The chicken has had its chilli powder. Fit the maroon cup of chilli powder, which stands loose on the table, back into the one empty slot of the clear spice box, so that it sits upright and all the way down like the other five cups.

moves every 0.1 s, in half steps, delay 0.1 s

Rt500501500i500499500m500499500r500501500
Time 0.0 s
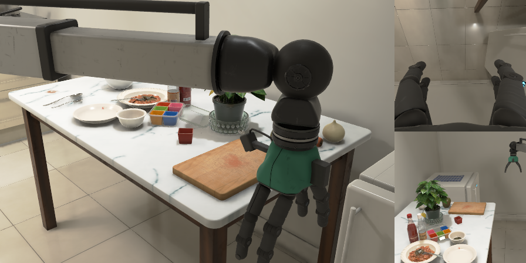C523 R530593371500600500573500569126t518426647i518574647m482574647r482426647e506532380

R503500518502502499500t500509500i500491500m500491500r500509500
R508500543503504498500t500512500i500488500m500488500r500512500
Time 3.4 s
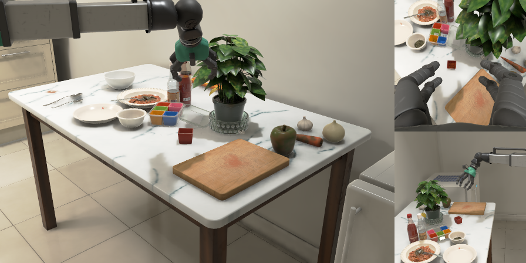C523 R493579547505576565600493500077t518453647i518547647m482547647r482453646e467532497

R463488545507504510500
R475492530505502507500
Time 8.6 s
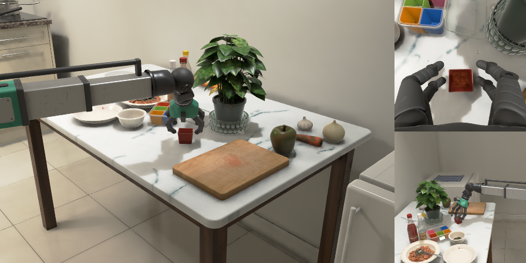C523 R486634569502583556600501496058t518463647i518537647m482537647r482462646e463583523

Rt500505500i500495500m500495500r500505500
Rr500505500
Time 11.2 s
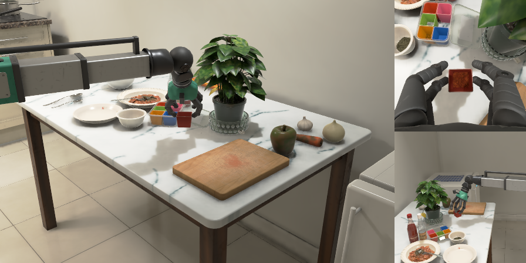C523 R484619570502583556600501496044t518470647i518530647m482532647r482469647e461568524

R434500556500504500500
R437500566499506498500
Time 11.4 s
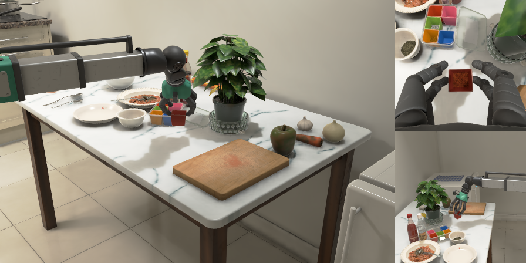C523 R478619575502583556600501495044t518470647i518530647m482531647r482469647e455568528

R445500575500506500500
R462498585500506500500m500493498
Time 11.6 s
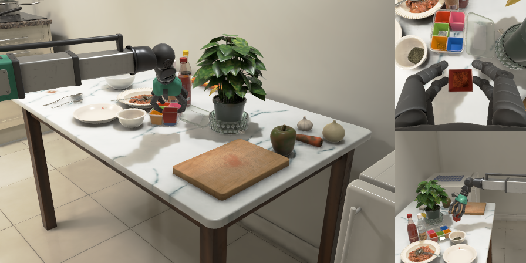C523 R471619582504583556600500493044t518470647i518530647m482531647r482469647e448568534

R480500590500506500500
R498500592500506500500r500507499
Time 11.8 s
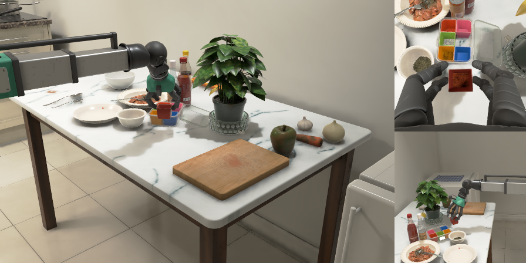C523 R466619591506583555600500490044t518470647i518530647m482531647r482469647e443568542

R511500590500506500500
R521498578
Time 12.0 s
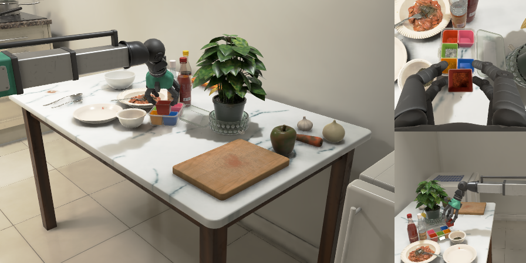C523 R466619601507583555599500488044t518470647i518530647m482531646r482469647e442568552

R525498563500502500500
R523498547
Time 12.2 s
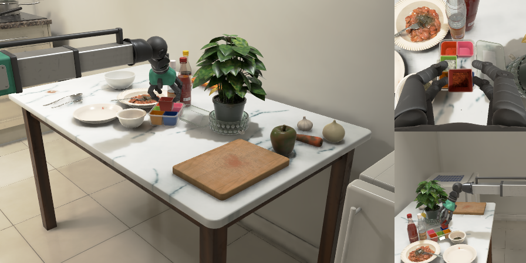C523 R468619611508583555599500486044t518470647i518530647m482531646r482468647e445568560

R517500535500502500500
R510500522m500493499r500508499
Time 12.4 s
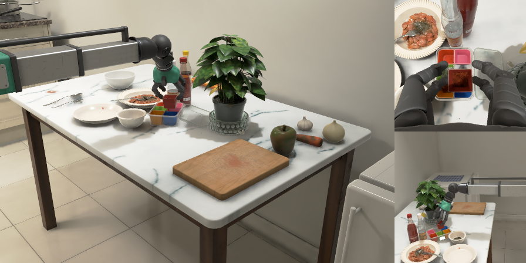C523 R470619615508583555599500486044t518470647i518530647m482531646r482468647e447567566

R508500514
Rr500508498
